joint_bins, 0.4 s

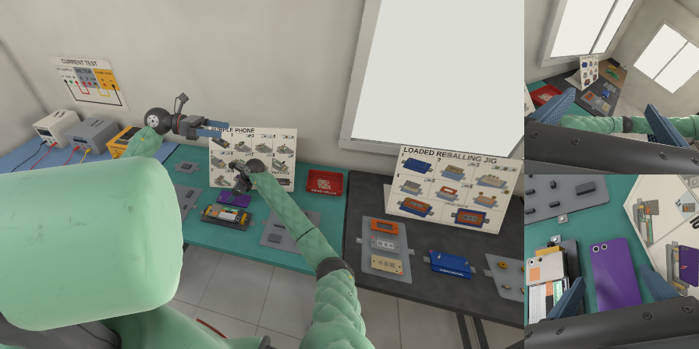R joints 46 4 -53 79 -121 78 -39, 793 246 45, -2 56 -83, 100 3 -1, 86. L joints 33 41 -10 121 -72 62 -12, 688 189 465, 21 -97 -12, -91 -24 33, 110. Torso joints 741. Base. Camera 50 -183 916, 70 26 -67, 32 -95 -4

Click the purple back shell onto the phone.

127 128 127 126 128 126 126 199 128 128 128 128 128 128 128 255 128 128 128 128
